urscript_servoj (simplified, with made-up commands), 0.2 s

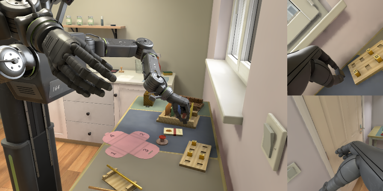R joints 17 106 6 134 60 -65 136, 481 -340 425, 73 37 -57, 47 -88 2, 81, tips 13 -10 103, 18 89 104, 3 90 105, -11 90 102, -24 88 86. L joints 88 53 -112 118 17 -59 94, 555 180 116, 31 -2 -95, -95 3 -31, 6, tips 13 -26 105, 13 -51 106, 6 -38 54, -8 -34 49, -18 -34 45. Torso joints 782. Base. Camera 653 -664 513, -30 89 -34, 95 32 1
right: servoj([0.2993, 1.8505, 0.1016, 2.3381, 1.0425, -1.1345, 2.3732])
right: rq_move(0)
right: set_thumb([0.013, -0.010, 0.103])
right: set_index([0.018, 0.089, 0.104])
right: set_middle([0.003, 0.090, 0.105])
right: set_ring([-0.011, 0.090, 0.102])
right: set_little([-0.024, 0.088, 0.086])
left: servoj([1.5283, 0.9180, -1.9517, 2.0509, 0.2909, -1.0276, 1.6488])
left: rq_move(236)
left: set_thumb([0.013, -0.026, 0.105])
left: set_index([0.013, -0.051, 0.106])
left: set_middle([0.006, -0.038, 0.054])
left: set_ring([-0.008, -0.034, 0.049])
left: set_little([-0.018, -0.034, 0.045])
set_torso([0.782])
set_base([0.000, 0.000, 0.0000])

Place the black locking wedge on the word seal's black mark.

right: servoj([0.2964, 1.8523, 0.1033, 2.3380, 1.0418, -1.1347, 2.3751])
left: servoj([1.5539, 1.1569, -1.9676, 2.2363, 0.2216, -1.0378, 1.5982])
left: rq_move(255)
left: set_thumb([0.014, -0.035, 0.102])
left: set_index([0.014, -0.042, 0.104])
left: set_middle([0.005, -0.038, 0.054])
set_base([0.000, 0.000, 0.0001])
